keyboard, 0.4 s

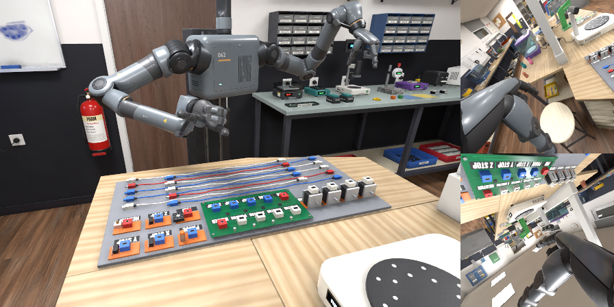R -63 188 615, -13 -30 -95, 95 24 -20, 71, tips 17 -13 122, 29 105 124, 6 44 75, -13 40 67. L 543 103 1132, 0 100 0, -58 0 81, 71, tips 17 13 122, 29 -105 124, 6 -44 75, -13 -40 66. Base. Camera 444, 0 41 91, 100 1 0

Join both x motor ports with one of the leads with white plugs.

R> a43 f19 w3 i6 e8 l8 x1 L> x1
